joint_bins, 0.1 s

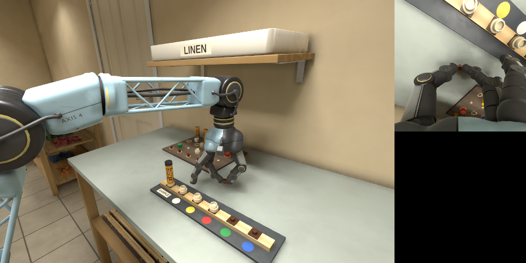R joints 21 18 23 79 -7 84 -130, 710 -38 57, 1 1 -100, -67 74 0, 8, tips 0 -18 176, 30 95 176, 0 13 178, -30 98 175. Torso joints 78. Camera 357 -481 416, 48 81 -33, 85 -52 -5

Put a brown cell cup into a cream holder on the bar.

134 122 127 133 130 128 121 0 128 128 128 128 128 128 128 128 128 128 128 128 128
